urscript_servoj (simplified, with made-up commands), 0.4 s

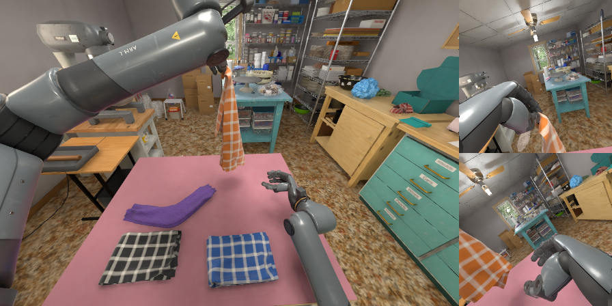R joints -12 11 -13 126 12 -36 76, 565 -157 260, 54 78 -31, 82 -57 -1, 40, tips 17 18 123, 26 75 125, 6 75 125, -15 75 121. L joints 98 51 -58 99 53 -82 91, 665 17 646, 44 -30 -85, -89 -31 -35, 0, tips 17 -48 120, 25 -59 125, 6 -51 122, -13 -51 121. Torso joints 635. Base. Head 0 37. Camera 137 0 719, 80 0 -60, 0 -100 0
right: servoj([-0.2030, 0.1874, -0.2196, 2.1907, 0.2174, -0.6350, 1.3223])
right: rq_move(148)
right: set_thumb([0.017, 0.018, 0.123])
right: set_index([0.026, 0.075, 0.125])
right: set_middle([0.006, 0.075, 0.125])
right: set_ring([-0.015, 0.075, 0.121])
left: servoj([1.7056, 0.8861, -1.0133, 1.7213, 0.9172, -1.4306, 1.5961])
left: rq_move(255)
left: set_thumb([0.017, -0.048, 0.120])
left: set_index([0.025, -0.059, 0.125])
left: set_middle([0.006, -0.051, 0.122])
left: set_ring([-0.013, -0.051, 0.121])
set_torso([0.635])
set_base([0.000, 0.000, 0.0000])
set_head([-0.0009, 0.6483])

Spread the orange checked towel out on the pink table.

right: servoj([-0.2158, 0.1608, -0.2563, 2.1890, 0.0917, -0.6265, 1.4038])
right: set_middle([0.006, 0.075, 0.124])
left: servoj([1.7549, 0.7971, -1.0491, 1.6392, 0.8855, -1.5760, 1.7885])
left: set_thumb([0.021, -0.071, 0.108])
left: set_index([0.023, -0.038, 0.116])
left: set_middle([0.006, -0.048, 0.120])
left: set_ring([-0.013, -0.052, 0.121])
set_base([0.000, 0.000, 0.0003])
